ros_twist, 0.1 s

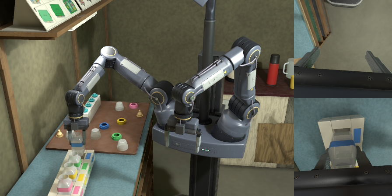R 372 -525 136, 15 5 -99, -33 94 -1, 54. L 445 15 279, 0 0 -100, 0 100 0, 110. Base. Camera 1516 303 988, -84 -34 -41, -37 93 -1

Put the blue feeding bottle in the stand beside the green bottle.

right_twist: {linear: {x: -0.004, y: -0.007, z: -0.022}, angular: {x: 0.00, y: 0.00, z: 0.00}}
right_gripper: {position: 0.050}
left_twist: {linear: {x: 0.000, y: 0.000, z: 0.000}, angular: {x: 0.00, y: 0.00, z: 0.00}}
left_gripper: {position: 0.110}
cmd_vel: {linear: {x: 0.000, y: 0.000}, angular: {z: 0.00}}
